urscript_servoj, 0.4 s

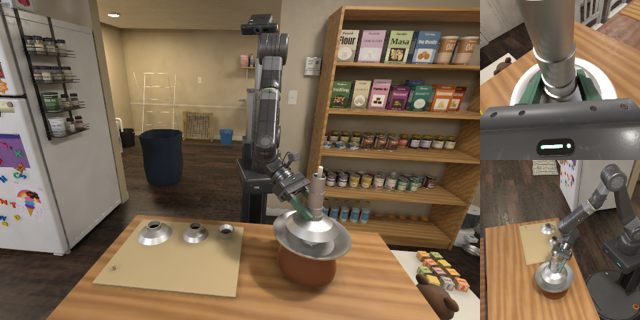R joints 18 39 94 91 42 57, 619 -18 196, 73 47 -50, 54 -84 0, 52. Torso joints 492. Base. Camera 1148 -330 565, -92 16 -35, 16 99 3
servoj([0.3066, 0.6777, 1.6480, 1.5956, 0.7365, 0.9962])
rq_move(133)
set_torso([0.492])
set_base([0.000, 0.000, 0.0000])

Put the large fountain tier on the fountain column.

servoj([0.3099, 0.6933, 1.6510, 1.6123, 0.7394, 0.9710])
rq_move(75)
set_base([0.000, 0.000, 0.0001])
